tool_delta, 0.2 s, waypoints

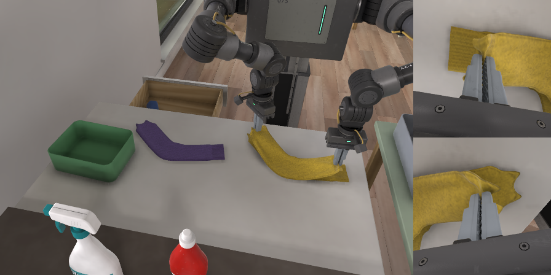R 190 784 979, 0 100 0, -45 0 89, 2. L 433 784 802, 0 100 0, -99 0 14, 3. Base. Camera 1663, 0 65 76, 100 0 0

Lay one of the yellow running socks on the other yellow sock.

R483511535500500500498 L483488535500500500497 B500500500
